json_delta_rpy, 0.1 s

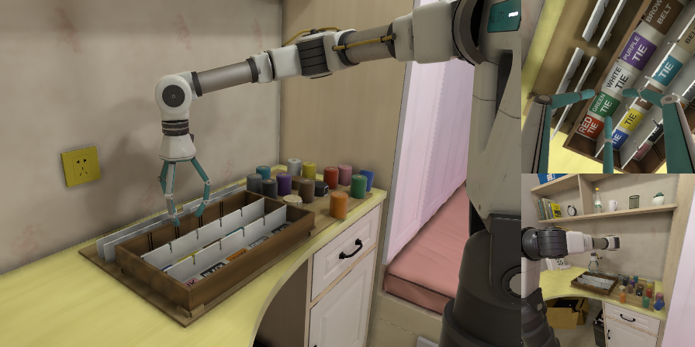R 612 -235 89, 0 0 -100, -92 40 0, 58, tips 0 -35 200, 31 18 200, -31 18 200. Base. Camera 199 515 494, 26 -91 -34, -96 -28 0

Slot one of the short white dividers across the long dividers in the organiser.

{"arm": {"position": {"x": 19.9, "y": 2.5, "z": -2.0}, "grip": 0.21, "thumb": {"thumb_x": 0.0, "thumb_y": 4.3, "thumb_z": 0.0}, "index": {"index_x": -3.5, "index_y": -2.0, "index_z": 0.0}, "middle": {"middle_x": 3.6, "middle_y": -2.1, "middle_z": -0.1}}}
